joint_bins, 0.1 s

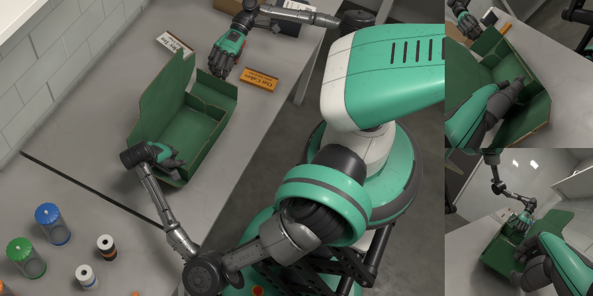R joints 40 58 -40 83 132 -76 -88, 455 -220 109, -1 51 -86, 0 86 51, 21, tips 15 29 125, 21 65 126, 4 64 125, -13 65 122, -28 67 109. L joints 40 38 -35 97 74 -87 -57, 466 157 62, 5 14 -99, 2 99 14, 0, tips 64 -96 80, 23 -80 105, 4 -84 111, -13 -78 106, -32 -69 91. Torso joints 283. Base. Camera 70 706 1321, 19 -48 -85, -89 -46 6

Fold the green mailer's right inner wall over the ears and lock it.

124 122 129 127 131 131 125 57 128 128 128 128 128 128 128 128 128 128 128 128 128 128 128 128 128 128 128 128 128 128 0 128 128 128 128 128 128 128 128 128 127 128 128 128 128 128 128 128 128 128
